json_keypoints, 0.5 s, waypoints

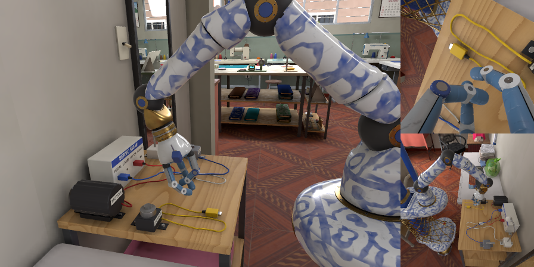R 481 -5 77, -39 0 -92, 92 -4 -39, 17, tips 0 21 120, 12 6 146, -12 7 146. Base. Camera 298 601 448, 24 -91 -33, -97 -24 -3
{"arm": {"points": [528.6, -4.2, 187.1, 464.7, -3.7, 83.9, 498.2, -5.4, 69.6], "thumb": [0.0, 21.1, 119.7], "index": [12.3, 6.5, 146.2], "middle": [-12.1, 6.6, 146.4]}, "base": [0.0, 0.0, 0.000]}

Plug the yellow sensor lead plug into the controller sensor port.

{"arm": {"points": [513.9, -2.0, 121.8, 435.7, -2.8, 29.0, 467.0, -3.0, 9.9], "thumb": [0.0, 20.7, 119.1], "index": [12.5, 6.4, 146.3], "middle": [-12.5, 6.3, 146.3]}}
